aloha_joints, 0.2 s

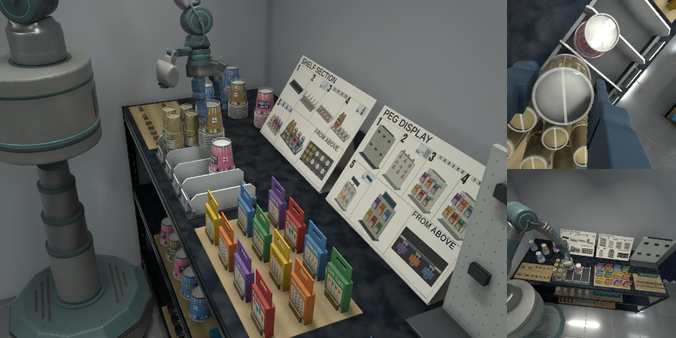R joints 32 39 116 -35 22 -114, 434 -314 194, -2 -24 -97, -91 -40 11, 57. Torso joints 368. Base. Camera 80 -1509 746, 34 79 -51, 92 -38 2
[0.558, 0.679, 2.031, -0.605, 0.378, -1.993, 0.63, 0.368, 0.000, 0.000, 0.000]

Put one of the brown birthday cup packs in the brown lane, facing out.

[0.556, 0.735, 2.029, -0.694, 0.333, -1.897, 0.62, 0.368, 0.000, 0.000, 0.000]
